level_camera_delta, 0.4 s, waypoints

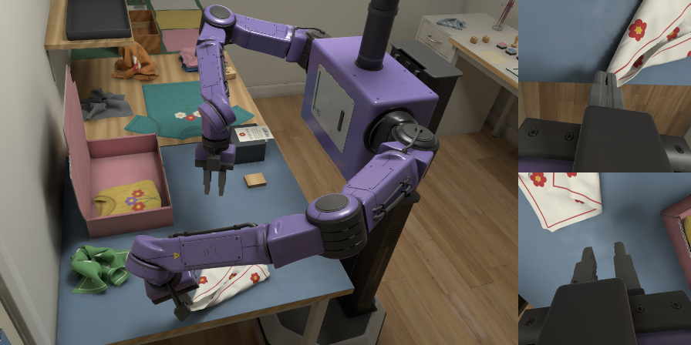R -60 764 831, -1 98 -18, -100 0 6, 25. L -100 833 546, 24 94 23, 91 -30 28, 1. Base. Camera 896, 5 64 76, 100 -7 0

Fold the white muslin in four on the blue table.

R540542436509524498500 L500500500500500500503 B500500500
